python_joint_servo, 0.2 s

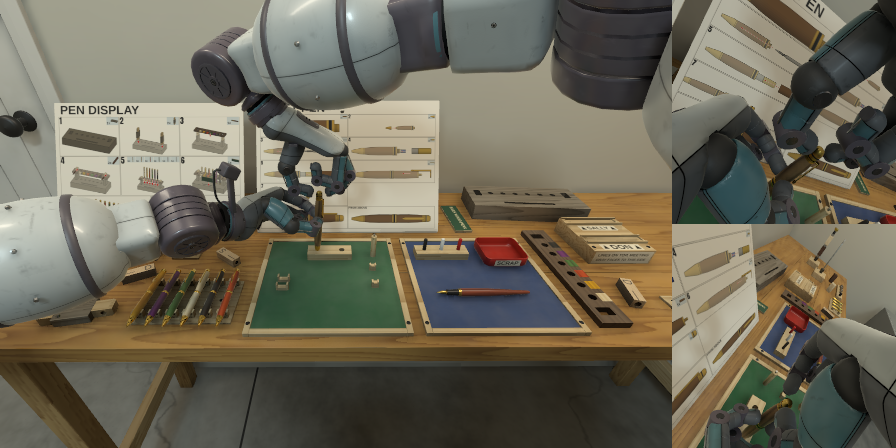R joints 149 5 -112 75 99 -111 148, 803 33 140, 0 -1 -100, 4 -100 1, 8, tips 24 38 133, 27 78 135, 9 55 82. L joints 112 54 -83 111 51 -25 111, 809 31 82, 8 -90 -42, -99 -13 9, 0, tips 25 -43 134, 28 -71 136, 9 -55 79. Torso joints 276. Base. Head 0 32. Camera 269 0 420, 84 0 -53, 0 -100 0
right.servo_j([2.607, 0.090, -1.954, 1.305, 1.726, -1.939, 2.588])
right.gripper.move(0.008)
right.move_thumb(0.024, 0.038, 0.133)
right.move_index(0.027, 0.078, 0.135)
right.move_middle(0.009, 0.055, 0.082)
left.servo_j([1.958, 0.936, -1.455, 1.939, 0.898, -0.437, 1.932])
left.gripper.move(0.000)
left.move_thumb(0.025, -0.043, 0.134)
left.move_index(0.028, -0.071, 0.136)
left.move_middle(0.009, -0.055, 0.079)
torso.move(0.276)
base.move(0.000, 0.000, 0.000)
head.move(0.003, 0.564)

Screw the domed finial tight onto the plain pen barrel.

right.servo_j([2.610, 0.095, -1.954, 1.319, 1.715, -1.931, 2.571])
right.move_thumb(0.024, 0.038, 0.134)
right.move_index(0.027, 0.079, 0.135)
right.move_middle(0.009, 0.055, 0.089)
left.servo_j([1.962, 0.936, -1.457, 1.940, 0.904, -0.441, 1.931])
left.move_thumb(0.030, -0.061, 0.126)
left.move_index(0.032, -0.048, 0.118)
left.move_middle(0.009, -0.056, 0.079)
head.move(0.003, 0.565)
